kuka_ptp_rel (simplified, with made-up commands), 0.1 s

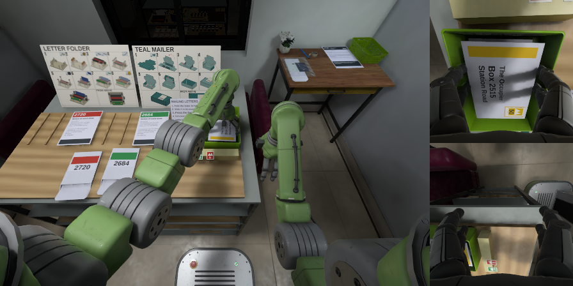R joints -1 -25 73 74 70 -160 -108, 457 -190 107, 8 0 -100, -100 0 -8, 126, tips 18 -74 146, 18 74 146, -18 74 146, -18 -74 146. L joints -23 50 27 14 38 -113 -33, 630 -35 69, -4 1 -100, 5 100 1, 115, tips 18 67 147, 18 -64 147, -18 -64 147, -18 66 147. Torso joints 733. Base. Head 0 55. Camera 106 -1 719, 57 0 -82, 0 -100 0

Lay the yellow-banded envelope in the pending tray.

L: PTP_REL {A1 0.03, A2 0.40, A3 -0.90, A4 0.03, A5 -0.35, A6 0.68, A7 -0.38}
L: GRIP(99.4)
